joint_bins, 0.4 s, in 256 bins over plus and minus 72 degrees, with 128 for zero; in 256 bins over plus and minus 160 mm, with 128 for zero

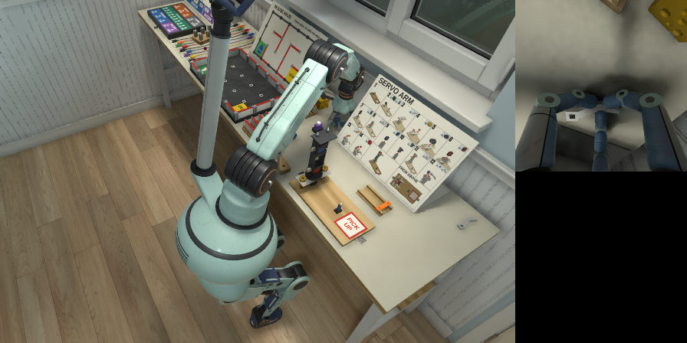R joints -27 41 78 -6 49 25, 506 276 749, 0 2 -100, 100 9 1, 11, tips 0 -14 132, 11 6 133, -13 7 132. Torso joints 145. Base. Camera -324 -592 1734, 30 59 -75, 90 -44 2

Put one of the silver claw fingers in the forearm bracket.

128 123 127 128 133 128 0 128 128 128 128 128 128 128 128 128 128 128 128 128
